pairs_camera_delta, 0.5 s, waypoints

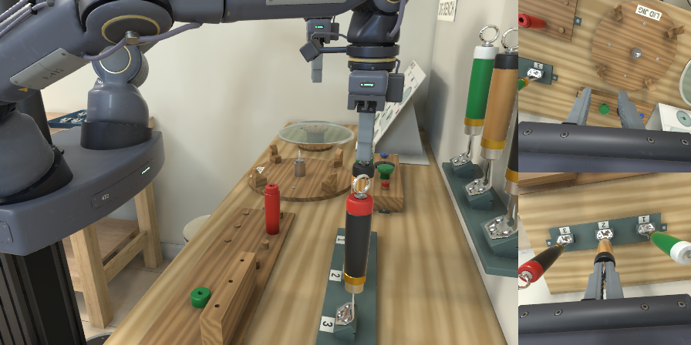R 157 -32 593, 2 93 36, 32 -35 88, 4. L 132 -222 913, 3 93 37, 8 -37 93, 37. Base. Camera 421, -3 -93 -37

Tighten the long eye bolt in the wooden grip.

R: position x=+1 y=+1 z=+0 rotation rx=+1.2 ry=+58.2 rz=+22.7 grip=-4 | L: position x=+0 y=+0 z=+0 | base forward=+0 left=+0 turn_left=+0.0
